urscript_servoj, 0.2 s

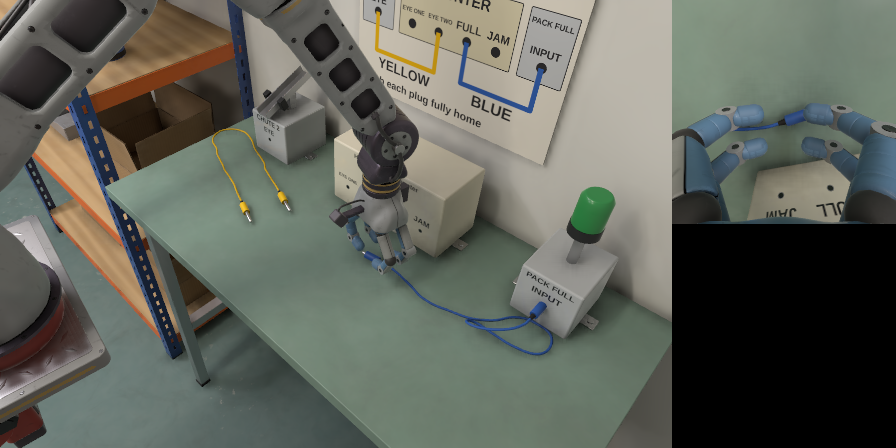R joints 16 46 102 0 33 -102, 816 -158 31, 0 0 -100, 8 100 0, 34, tips 19 -25 130, 18 25 131, -18 25 131, -18 -25 131. Torso joints 430. Camera 376 -625 693, 44 59 -68, 79 -61 -1
servoj([0.2827, 0.7944, 1.7815, 0.0012, 0.5684, -1.7762])
rq_move(186)
set_thumb([0.019, -0.025, 0.130])
set_index([0.018, 0.025, 0.131])
set_middle([-0.018, 0.025, 0.131])
set_ring([-0.018, -0.025, 0.131])
set_torso([0.430])

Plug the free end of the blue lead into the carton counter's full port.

servoj([0.2895, 0.7910, 1.7891, -0.0006, 0.5641, -2.0869])
set_middle([-0.018, 0.025, 0.130])
